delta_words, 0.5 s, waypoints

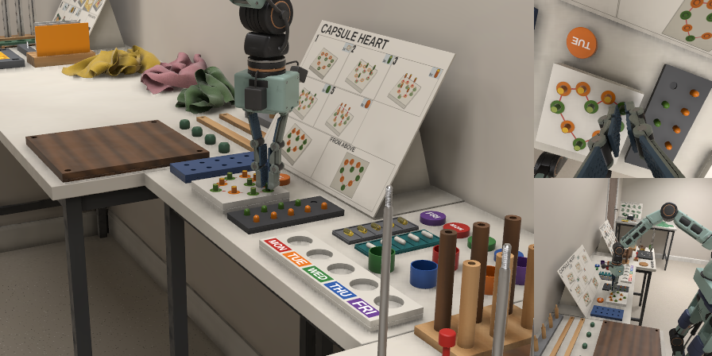R 1 486 1463, 1 100 0, 89 -1 -46, 9. Base. Camera 535, 0 32 95, 100 0 0

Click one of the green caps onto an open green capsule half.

R left 1 down 9 close 9 B500500500
